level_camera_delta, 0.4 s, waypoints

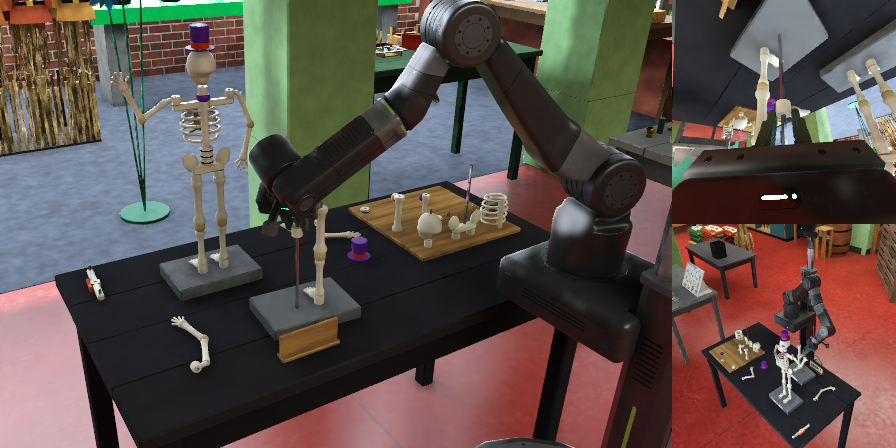R -61 586 1195, 12 80 59, -98 1 20, 20. Base. Camera 814, 1 44 90, 100 -3 0

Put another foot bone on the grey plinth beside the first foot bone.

R501613500500500500481 B500500500
